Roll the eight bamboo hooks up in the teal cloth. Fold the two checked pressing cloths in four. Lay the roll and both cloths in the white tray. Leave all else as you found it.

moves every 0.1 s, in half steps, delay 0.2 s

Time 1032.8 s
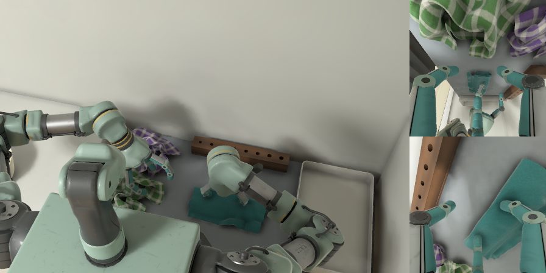C549 R515789451508593536476537410093t500446647i547527647m453527647e564751388 L464775451546588489478524595079t500548647i541476647m458476647e369721442

R498488496
R498482494e498496506
R498478490e500494508
R499480488e500496506
R497486484
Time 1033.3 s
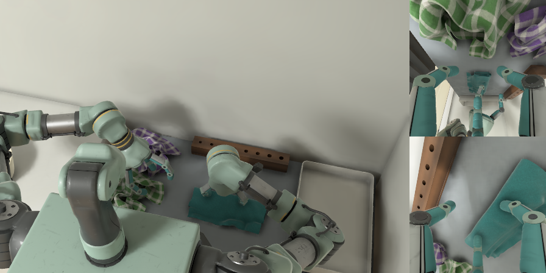C549 R515786451508593536476537410093t500446647i547527647m453527647e564750389 L464775451546588489478524595079t500548647i541476647m458476647e369721442

R497490482 L500496498
R495496478
R495496476
R495498478
R497498480
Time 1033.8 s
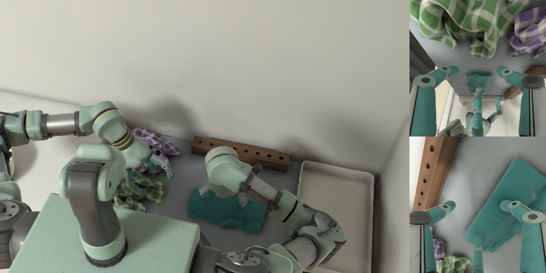C549 R514785447508593536476537410093t500446647i547527647m453527647e565750388 L464775451546588489478524595079t500548647i541476647m458476647e369721442

R497500486
R498502490
R498504494
R498508494
R498512496
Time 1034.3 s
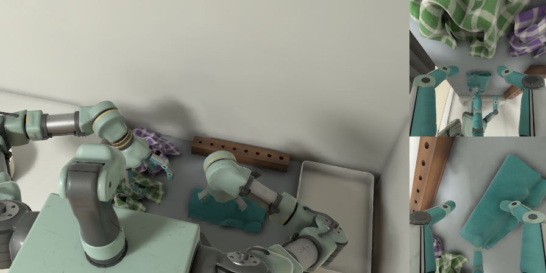C549 R513786445508593536476537410093t500446647i547527647m453527647e565750387 L464775451546588489478524595079t500548647i541476647m458476647e369721442

R500514496
R502510502
R504504508
R503500512
R503498516m501499500
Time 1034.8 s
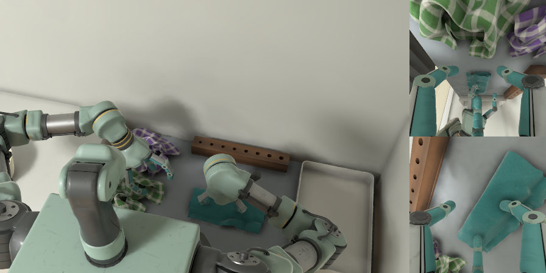C549 R514788445508593536476537410093t500446647i547527647m453528647e565752386 L464775451546588489478524595079t500548647i541476647m458476647e369721442

R503498516
R505496516
R503496514
R503496514
R503496514
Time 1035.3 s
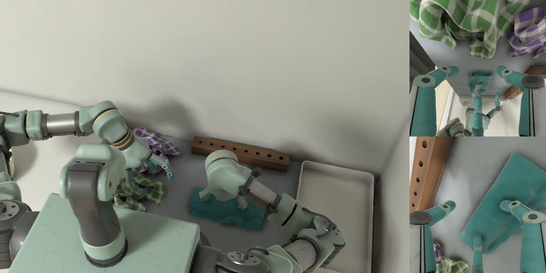C549 R514789449508593536476537410092t500446647i547527647m453527647e564751387 L464775451546588489478524595079t500548647i541476647m458476647e369721442

R503498516
R503498516
R503498514
R503496514
R503496514
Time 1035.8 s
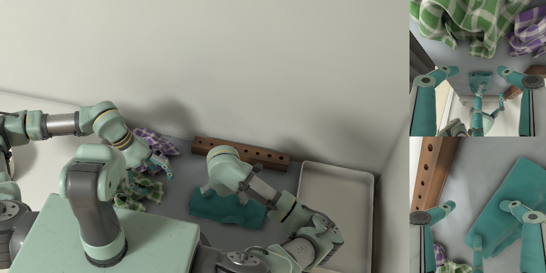C549 R515789453508593536476537410092t500446647i547527647m453527647e563751389 L464775451546588489478524595079t500548647i541476647m458476647e369721442

R505498514e490504506
R505498514
R505498514
R503498514
R503496514
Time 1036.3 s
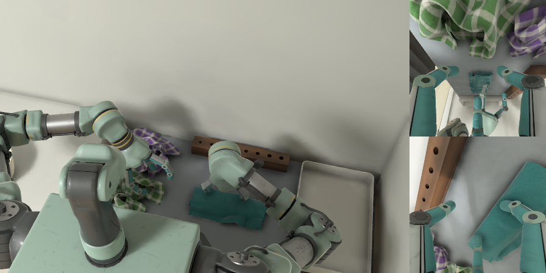C549 R516789456508593536476537410092t500446647i547527647m453527647e562751390 L464775451546588489478524595079t500548647i541476647m458476647e369721442

R503496514
hold
hold
hold
hold
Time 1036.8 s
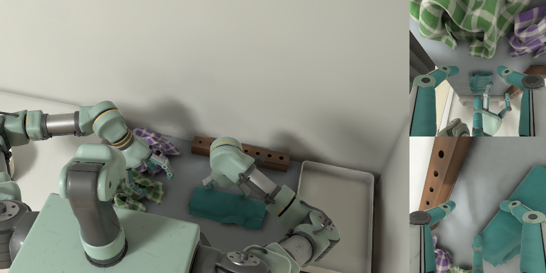C549 R517788458508593536476537410092t500446647i547527647m453527647e562751391 L464775451546588489478524595079t500548647i541476647m458476647e369721442

R498490494498506502500t500499500m499501500
R497484488494512504500t500498500i501501500m498501500
R495478486492518508500
R495476484490520508500t500498500i502501500m498501500
R495478484490520510500i502501500
R497480484490520510500t500498500i502501500m498501500
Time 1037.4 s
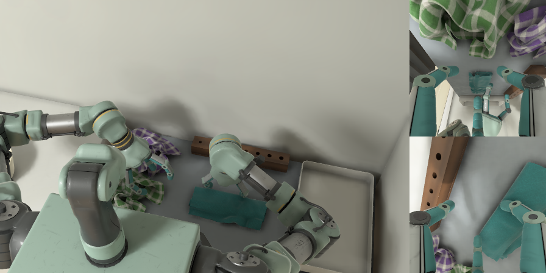C549 R516786456508595531466532412096t500444647i548528647m451528647e562748393 L464775451546588489478524595079t500548647i541476647m458476647e369721442

R497486484490520510500i502501500
R497488486490520510500
R497492488490524508500t500499500e495490512
R497496488490528508500t500498500i502501500m498501500
R497498488490532508500
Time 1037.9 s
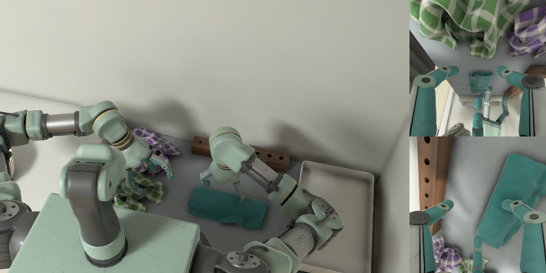C549 R515784454506597524452523415100t500442647i550529647m450529647e563744395 L464775451546588489478524595079t500548647i541476647m458476647e369721442

R497500488490534508500
R497500488492536506500
R497500488492536506500t500499500i501501500m499501500
R497500488492536506500
R497502488492536506500t500499500i501501500m499501500
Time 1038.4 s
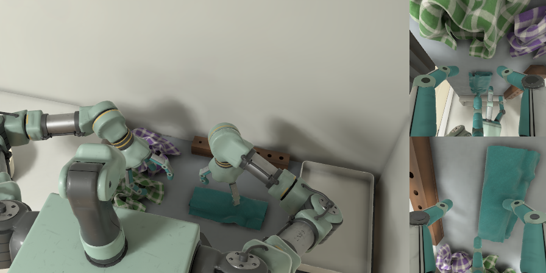C549 R514784452506599516433515428104t500440647i552530647m448530647e563741397 L464775451546588489478524595079t500548647i541476647m458476647e369721442

R499502488492536508500
R499502488492534508500t500499500i501500500m499501500
R498502490490534508500
R498504490490534506500t500498500i502501500m498501500e494498506
R498506492490536506500
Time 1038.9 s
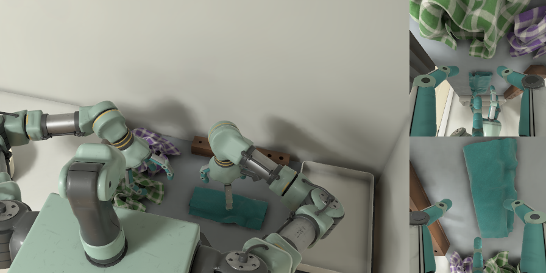C549 R514785449504600508416508446106t500439647i553530647m447531647e564739399 L464775451546588489478524595079t500548647i541476647m458476647e369721442

R498506492492536506500
R498506494492536506500
R500504494492532506500
R500506496494524506500
R500506496
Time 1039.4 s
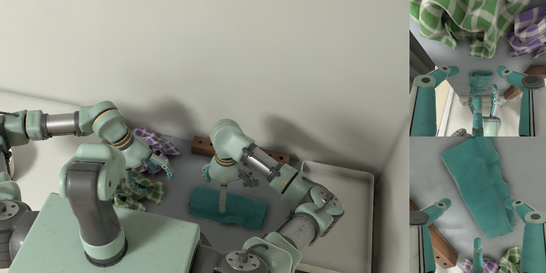C549 R513787448501600500404501471109t500438647i554531647m446531647e563738400 L464775451546588489478524595079t500548647i541476647m458476647e369721442

R500510498
R500512498
R500514498
R498516496
R500518496
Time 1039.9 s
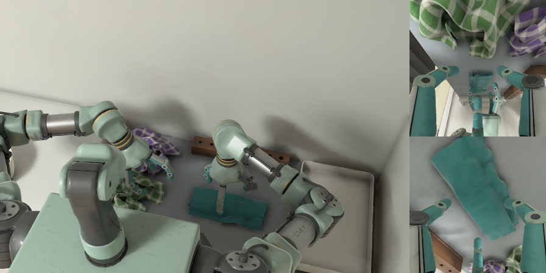C549 R513789448499600499403499474109t500438647i554531647m446531647e563739399 L464775451546588489478524595079t500548647i541476647m458476647e369721442

R500518496
R500518498
R500518498
R500514498
hold
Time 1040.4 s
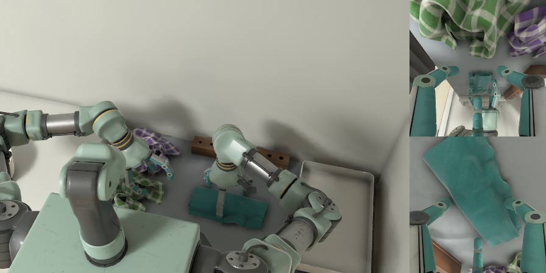C549 R513793448499600499403499474109t500438647i554531647m446531647e562742398 L464775451546588489478524595079t500548647i541476647m458476647e369721442

R500500498
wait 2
R500498496
R500500496t500502500
Rt500506500i496497500m505497500
Rt500501500i499499500m501499500
Rt500503500i496498500m504498500
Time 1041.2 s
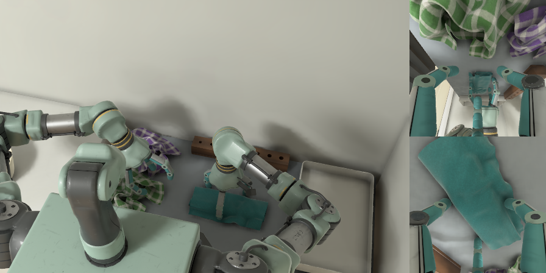C549 R513795448499600499403499474107t500440647i553531647m447531647e562743397 L464775451546588489478524595079t500548647i541476647m458476647e369721442

Rt500500499i499500500m500499500
Rt500501500i496498500m504498500
Ri498499500m501499500
Rt500502500i497498500m504498500
Rt500506500i492495500m508495500
Rt500501500i498499500m502499500
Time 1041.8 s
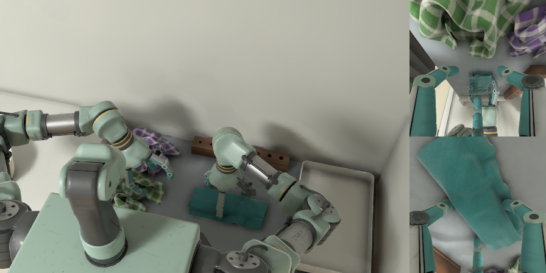C549 R513795448499600499403499474099t500442647i549528647m451528647e562743397 L464775451546588489478524595079t500548647i541476647m458476647e369721442

Rt500505500i494496500m506497500
R500498496t500509500i490494499m510494499
Ri489494499m511494499
Rt500509499i490494499m510494499
Rt500507499i493496499
